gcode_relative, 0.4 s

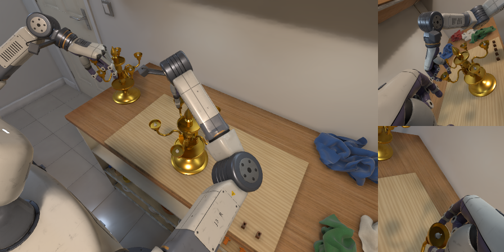R 587 97 1097, -3 -1 -100, 87 50 -3, 23, tips 15 21 124, 15 72 125, 6 45 63, -10 43 55, -22 42 51. L 453 302 1194, 13 -27 -95, -43 85 -30, 33, tips 15 -14 125, 15 -80 126, 6 -44 74, -10 -40 65, -21 -39 60. Base. Camera 131 -288 1603, 54 40 -74, 59 -81 -1

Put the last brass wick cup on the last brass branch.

T1 G91 G1 X-0.2 Y-0.2 Z-9.5 A0.0 B0.0 C0.0 S8.1
